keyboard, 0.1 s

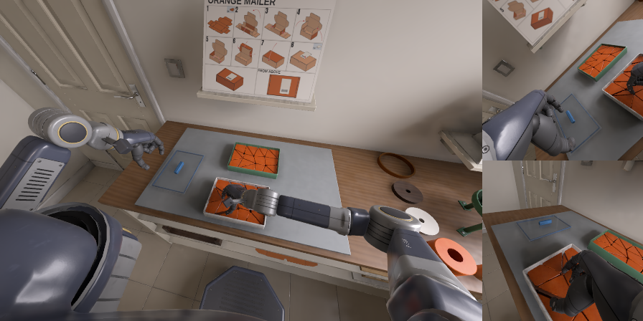R -63 610 282, -43 89 -14, -30 0 95, 34, tips 15 13 125, 15 80 125, 7 44 71, -10 41 62, -22 40 56. L -289 406 348, 0 100 0, -39 0 -92, 35, tips 15 -12 125, 15 -81 125, 7 -44 74, -10 -40 66, -21 -39 59. Base. Head 13 50. Camera 669, 0 77 64, 100 0 0

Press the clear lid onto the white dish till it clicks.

R> r1
